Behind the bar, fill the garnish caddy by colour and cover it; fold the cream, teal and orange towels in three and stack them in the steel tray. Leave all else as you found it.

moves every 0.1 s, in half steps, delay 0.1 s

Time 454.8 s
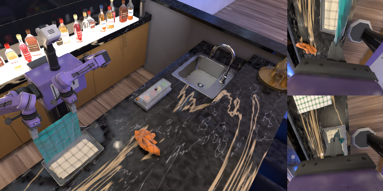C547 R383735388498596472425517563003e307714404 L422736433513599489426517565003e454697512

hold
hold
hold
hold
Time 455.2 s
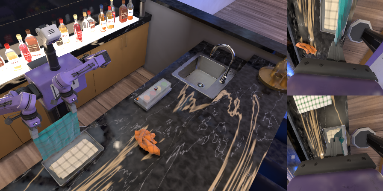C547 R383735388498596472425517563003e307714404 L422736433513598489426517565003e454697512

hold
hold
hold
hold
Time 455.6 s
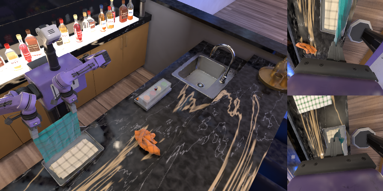C547 R383735388498596472425517563003e307714404 L422736433513598489426517565003e454697512

hold
hold
hold
hold
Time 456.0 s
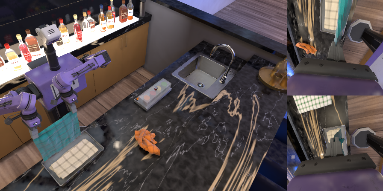C547 R383735388498596472425517563003e307714404 L422736433513598489426517565003e454697512

hold
hold
hold
hold
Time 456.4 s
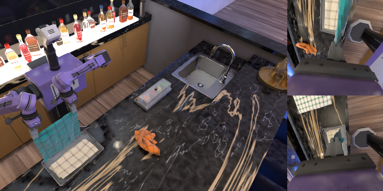C547 R383735388498596472425517563003e307714404 L422736433513598489426517565003e454697512

hold
hold
hold
hold
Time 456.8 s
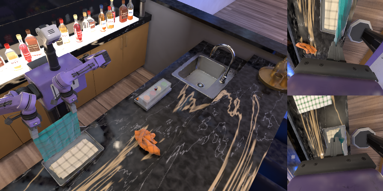C547 R383735388498596472425517563003e307714404 L422736433513598489426517565003e454697512

hold
hold
R503512499498500499500 L503512499
R508524497 L507526499499500497500
R515542491496498498500 L515544491
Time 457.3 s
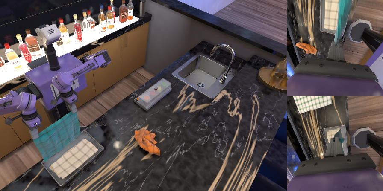C547 R384736388499596472425518563003e307715404 L423737433513598489426517565003e455698512

R523554484497498497500 L523554484498500495500
R530558476496498494500 L530558476495498496500
R536556470494500493500 L537556471494500493500
R540550465494500493500 L542552466494500495500
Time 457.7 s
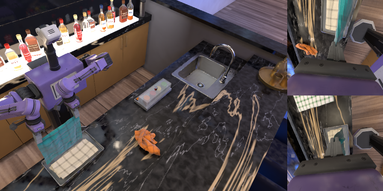C547 R388745384501595470424520562003e308719401 L427746429516598487426521564003e458702510

R542548466494500493500 L542550466494500493500
R543548464495498496500 L542550466
R543550464495498496500 L540550465496500494500
R541550464495498496500 L541550464495500496500
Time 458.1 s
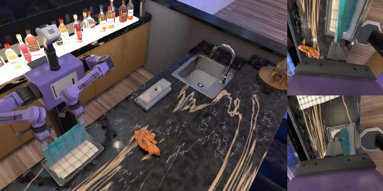C547 R395753379504594467425524561003e311720399 L434755424519597484427525563003e459707508

R540550465494500493500 L541550464495500496500
R540550465 L543550464495500496500
R540550465494500493500 L540550465495500496500
R540550465 L539550467494500493500
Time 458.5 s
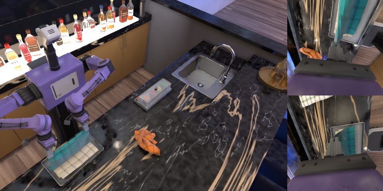C547 R401761373506594465425527561003e314721398 L440762418521596483427527563003e460711506

R540552465495498496500 L539550467
R540552465495498496500 L540550465496502494500
R539550467495498496500 L540550465495502496500
R536546468496500494500 L536548468495500496500
